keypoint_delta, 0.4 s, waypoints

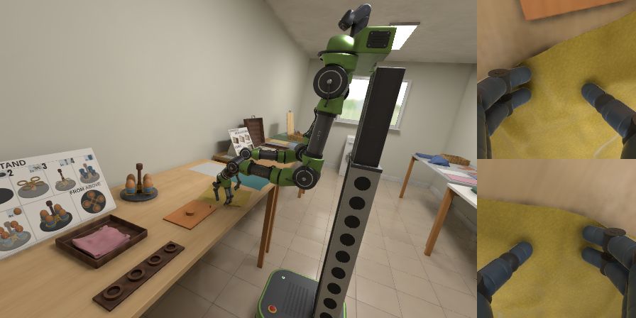R 9 544 1324, 0 100 0, 99 0 12, 47, tips 0 -32 145, 12 33 146, -12 32 146. L -29 544 1122, 0 100 1, -76 0 65, 48, tips 0 33 145, 12 -32 147, -12 -32 147. Base. Camera 1381, 3 26 97, 99 -11 0

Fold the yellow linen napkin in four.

R501501500512501502486501498t500508500i500495500m500494500 L500503500510499492490499508t500494500i500506500m500507500 B500500500
